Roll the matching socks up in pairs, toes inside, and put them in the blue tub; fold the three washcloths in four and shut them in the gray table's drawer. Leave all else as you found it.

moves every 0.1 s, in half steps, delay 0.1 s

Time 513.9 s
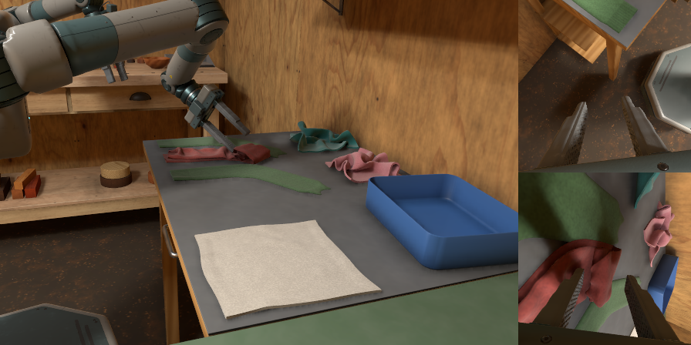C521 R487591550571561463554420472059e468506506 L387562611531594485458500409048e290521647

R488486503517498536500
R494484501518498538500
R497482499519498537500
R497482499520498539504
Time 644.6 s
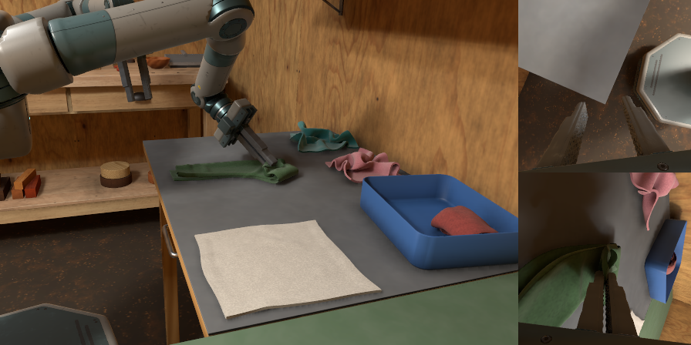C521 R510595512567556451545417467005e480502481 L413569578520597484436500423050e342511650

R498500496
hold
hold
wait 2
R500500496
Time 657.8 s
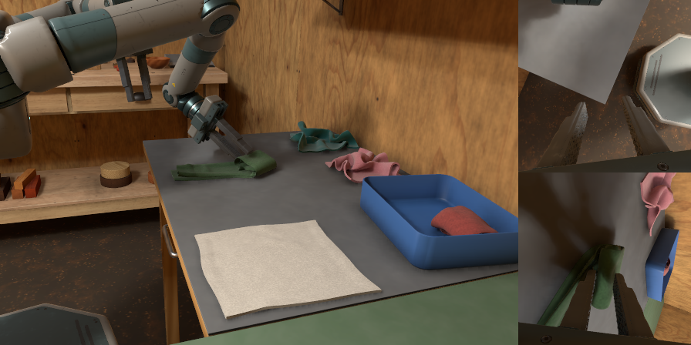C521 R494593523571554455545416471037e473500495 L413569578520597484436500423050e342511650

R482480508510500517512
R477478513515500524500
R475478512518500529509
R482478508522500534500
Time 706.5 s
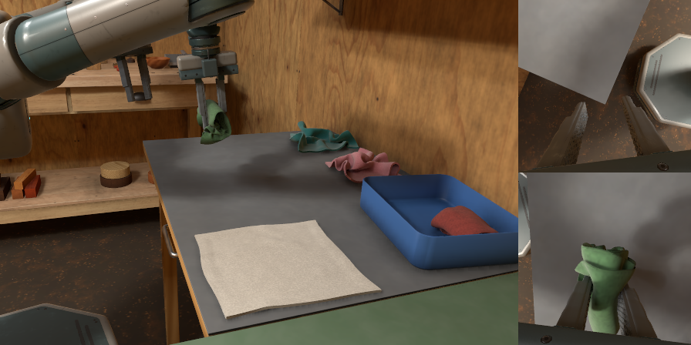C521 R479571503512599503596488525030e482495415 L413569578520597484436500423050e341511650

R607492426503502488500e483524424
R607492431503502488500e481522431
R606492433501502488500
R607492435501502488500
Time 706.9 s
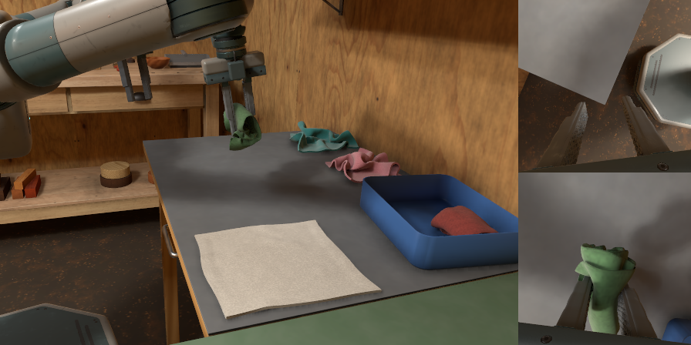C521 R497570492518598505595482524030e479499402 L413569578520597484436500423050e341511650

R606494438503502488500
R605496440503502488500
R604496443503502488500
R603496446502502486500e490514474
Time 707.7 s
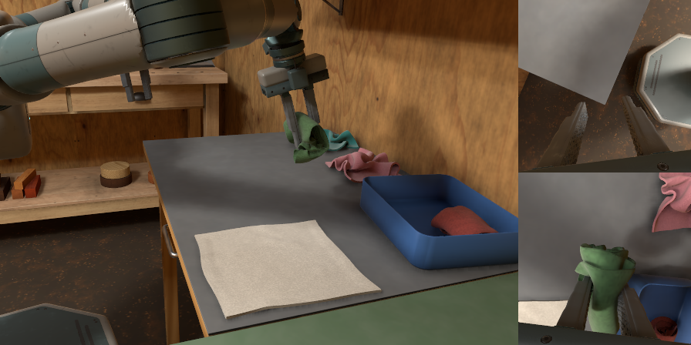C521 R532569473530595507593470521030e475506391 L413569578520597484436500423050e341511650

R607504446503502488500
R608506448503502488500
R605508451501502488500e509512509
R601510457501504488500e512510516
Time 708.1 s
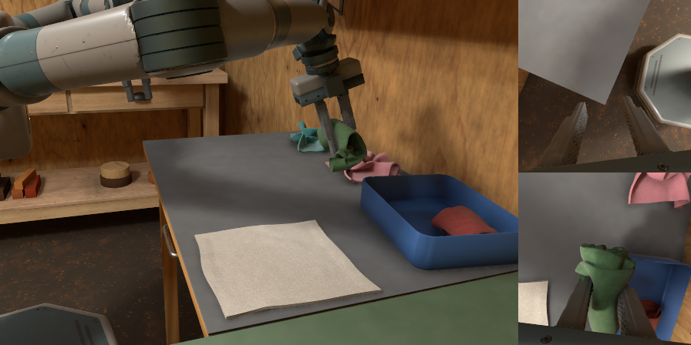C521 R550570464535593508591464519030e476509390 L413569577520597484436500423050e341511650

R597512466502504486500e514508520
R590514476
R580516487501502488500
R571518496
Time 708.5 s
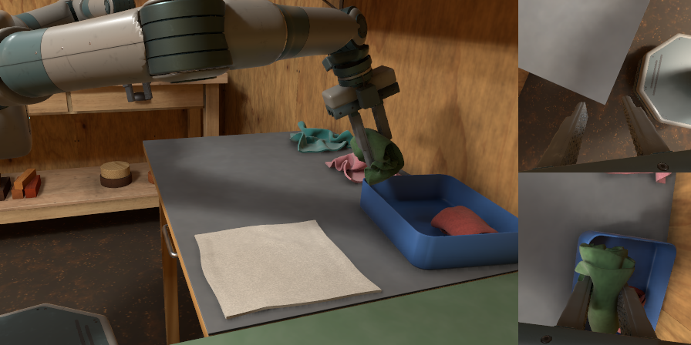C521 R566572459540591508590459517030e478511394 L413569577520597484436500423050e341511650

R563522502
R559528504
R554534506
R547536507
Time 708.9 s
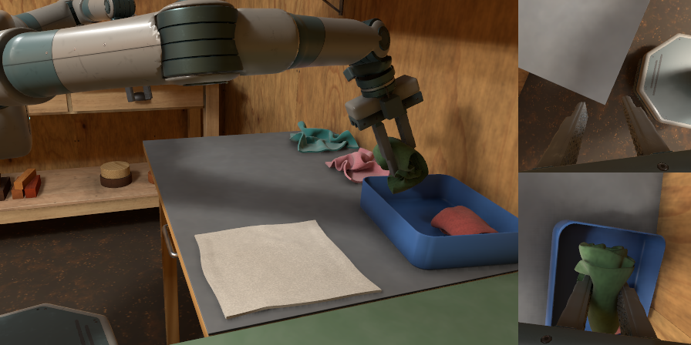C521 R576577459542590508589457517030e482513401 L413569578520597484436500423050e341511650

R531526505
hold
hold
hold
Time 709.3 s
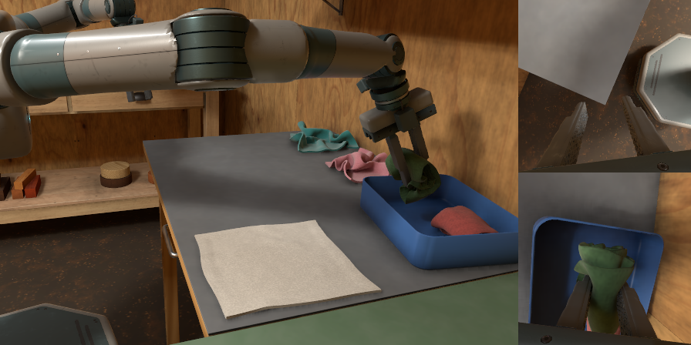C521 R582582459542590508589457517030e483515404 L413569578520597484436500423050e341511650

hold
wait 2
R498496501
R497494503
hold
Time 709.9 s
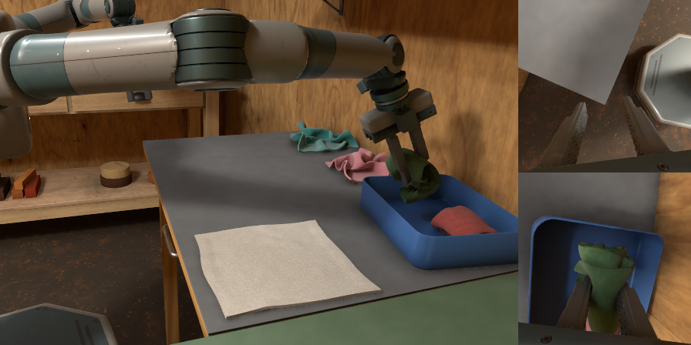C521 R582581459543590508588457517030e483515404 L413569577520597484436500423050e341511650

hold
hold
hold
R505514502
R512530503
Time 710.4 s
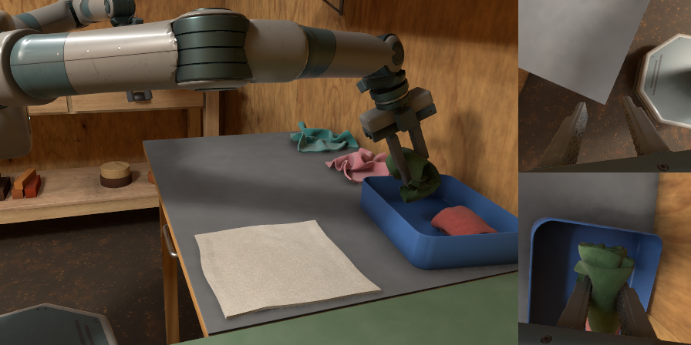C521 R582581460543590508588456517030e483515405 L413569577520597484436500423050e341511650

R518542505
R520544506
R520540506
R519536507
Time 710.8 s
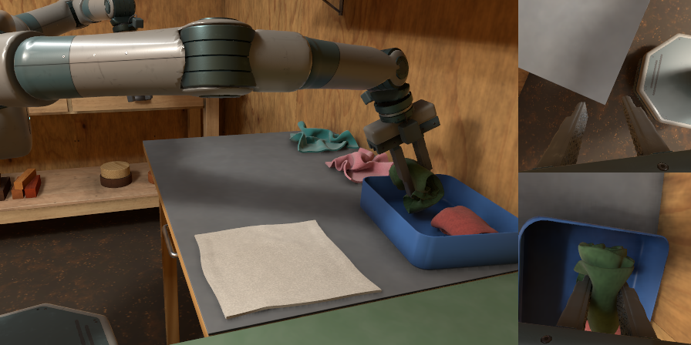C521 R586589461543590508589457517030e485519409 L413569578520597484436500423050e341511650

R517532503
R515528504500500500500
R515524504501500502500
R512520503
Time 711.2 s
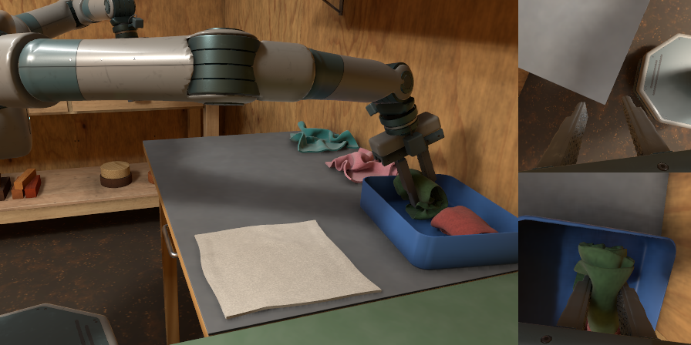C521 R589594462542590508589457517030e487522413 L413569577520597484436500423050e341511650

R507514501
hold
hold
hold
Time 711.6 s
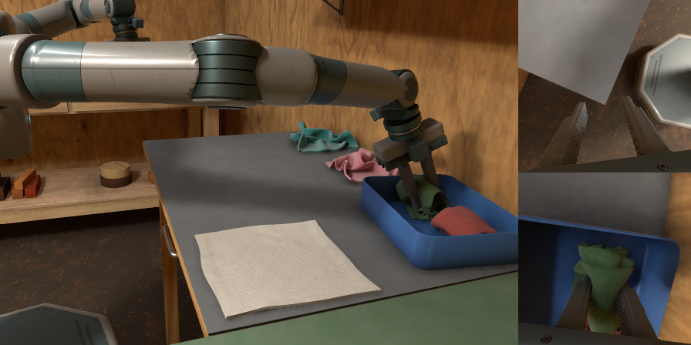C521 R590596462542591508589458517030e488523415 L413569577520597484436500423050e341511650

R500496500500500500510
R503496501498500501520
R504494500
R504496500498500501510
R503492501500500500500
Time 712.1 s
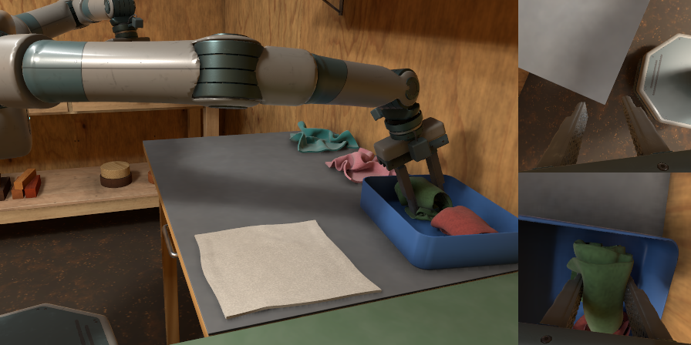C521 R591596462541591508589458517059e488523416 L413569578520597484436500423050e341511650

R500494500500500500510
R500490500
R498492501500500500510
R498486501
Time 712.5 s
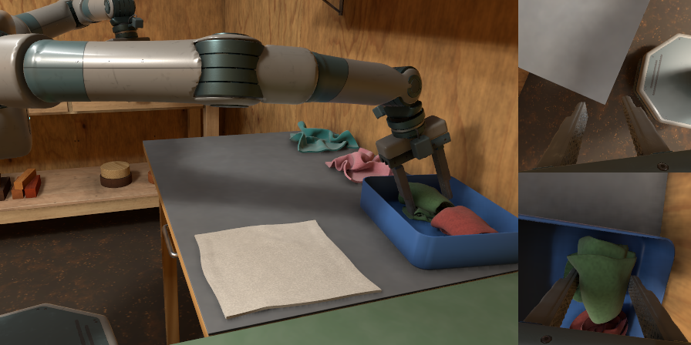C521 R591595462541591508589458517079e488523417 L413569578520597484436500423050e341511650

R496484500500500500508
R493468499
R490458498500500500508
R486448498
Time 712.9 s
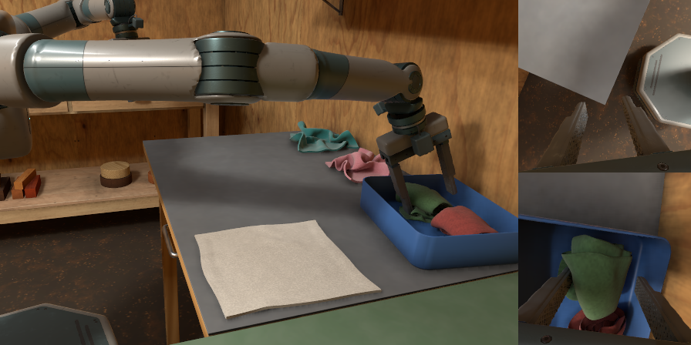C521 R591592462541591508589459517096e488521416 L413569578520597484436500423050e341511650

R481444498e493468490
R473442495
R464440493
R449440490
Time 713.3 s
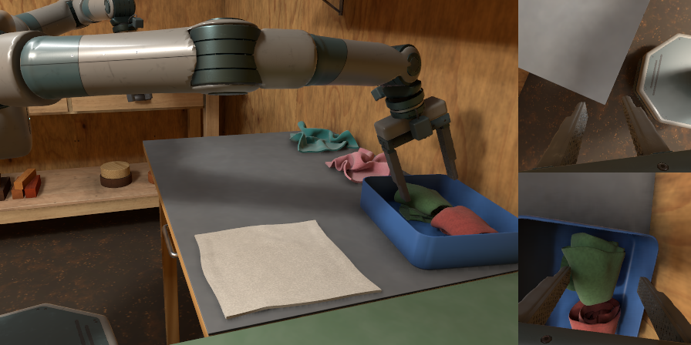C521 R588583461541591508589459517096e486516412 L413569578520597484436500423050e341511650

R437440487
R423438485
R417440483501500502500
R435454488
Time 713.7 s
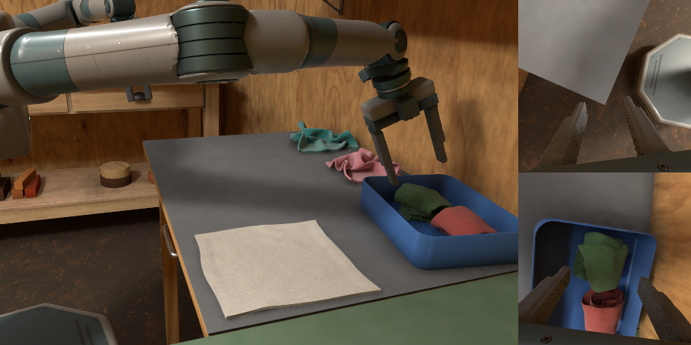C521 R578574459541591508589458517096e481511401 L413569577520597484436500423050e341511650

hold
R486490498499500503500
R496498500
hold
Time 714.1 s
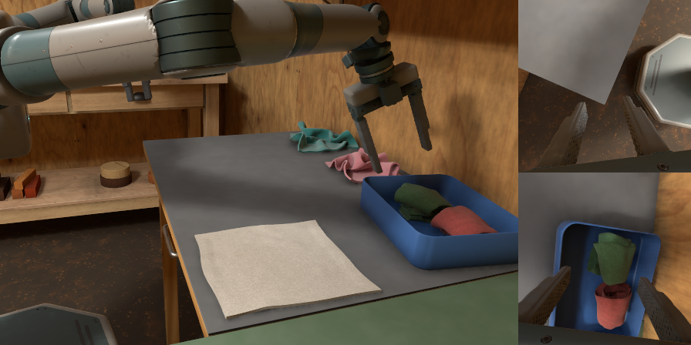C521 R572570458540591508590459517096e479510398 L413569578520597484436500423050e341511650

hold
R495496504
R494496511500498500500 B501499497
R492498526 B503498494
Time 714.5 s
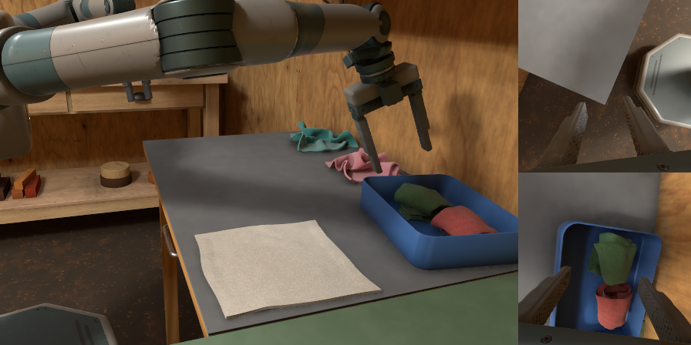C521 R572570458540591508590459517096e480510398 L413569577520597484436500423050e342511650

R491498537500496500500 B504496491
R489500552500494500500 B506495488
R483498563500492500500 B507494485
R479498574500490500500 B508493483
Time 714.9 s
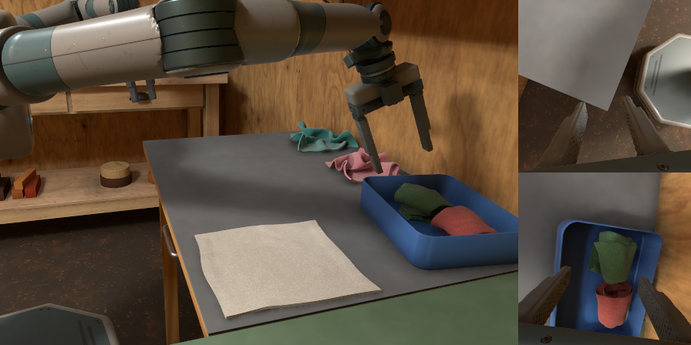C521 R572570457540591507590459517096e481509396 L418569575519597483434500425050e351511649

R477498583500490500500e516488543 B508492481
R476496591502490499500e518486549 B509492479
R474496596502488499500 B510492477
R473496603500488500500 B511491477
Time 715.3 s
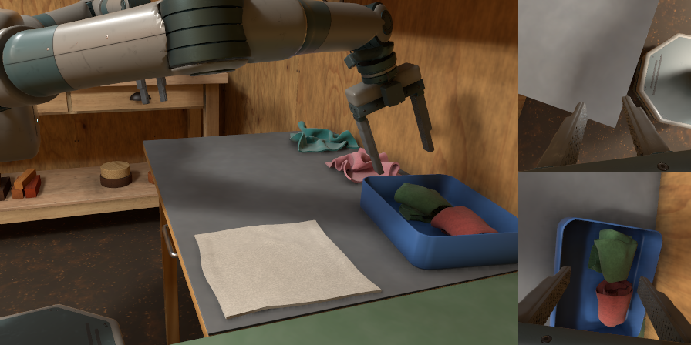C521 R572570457540591507590459516096e483507393 L428569569518597482430500429050e365511647

R473498603500488500500 B511491477
R473500603500488500500 B510491477
R472498601500488500500 B510491477
R472496597500488500500 B509491478
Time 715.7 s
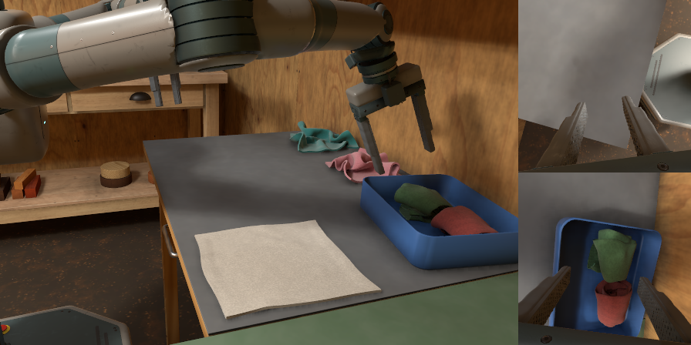C521 R573570457540591507590459516096e486506390 L440569562517597481425500434050e382511644

R476496591500488500500e518490553 B509492480
R478498581500490500500e516490550 B508493482
R481496573502492499500 B507494485
R482498561500494500500 B505495487
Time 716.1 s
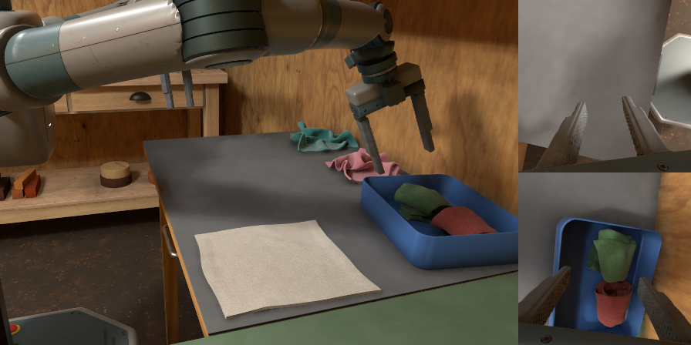C521 R573570457540591507590459517096e488504389 L448569555516597480422500438050e395511640

R485496549500494500500 B504496490
R487498535 B503497493
R492498521
hold
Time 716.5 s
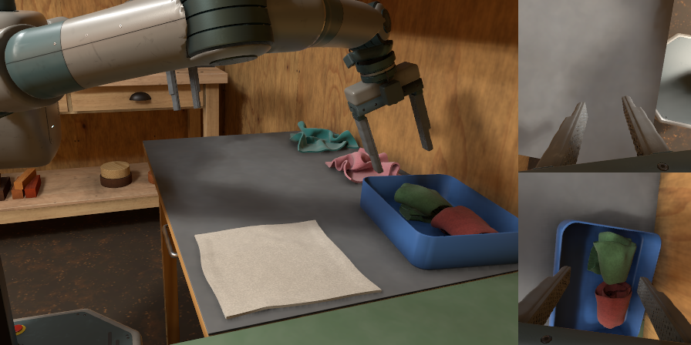C521 R572570458540591507590460517096e489504389 L452569551515597480420500440050e400511638

hold
hold
hold
R495498504500500500495 L501498502
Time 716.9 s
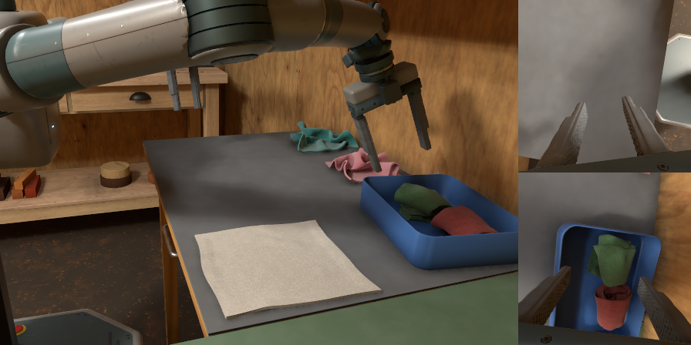C521 R572570459540591507590459517096e489504390 L452569552515597480420500440050e400511639

R471496529502500504500 L517498517506508499500
R445494558503500505494 L534500535512516497500
R427492580503500507500 L549500548516522497500
R420494590504500509494 L554502554516524497495
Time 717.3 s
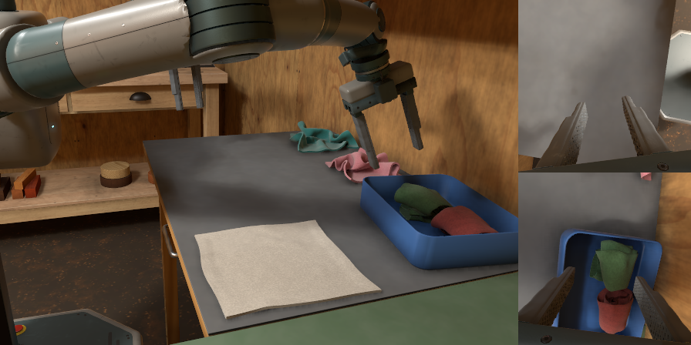C521 R567569465538592508591461517084e490502392 L455569555515597482417503444050e401511638

R420494594504500509500 L558502555518524496500
R422496593504500509495e510484550 L561502555518524496500
R427496594506500508500e511482557 L563502555518524496500
R430496596506498508494e513488560 L563502555518524496500
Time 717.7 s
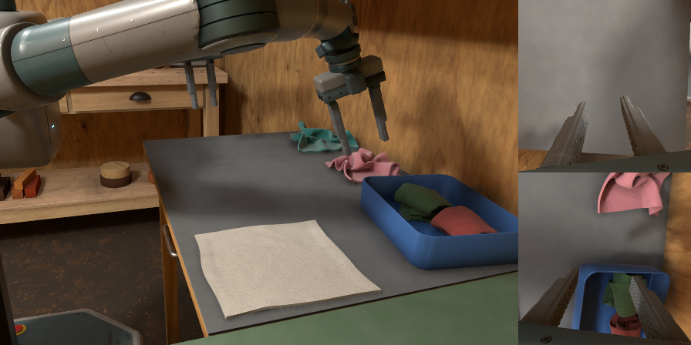C521 R555569480534594510592465516073e491499399 L465570564514598490410509457045e404512637

R435498598505498511500e513492567 L564502556518524496500
R440500598505498511494 L566502557520524495495
R445500600505500511500 L568504557520524495500e526496486
R450498602506500508500 L570504556518524496500
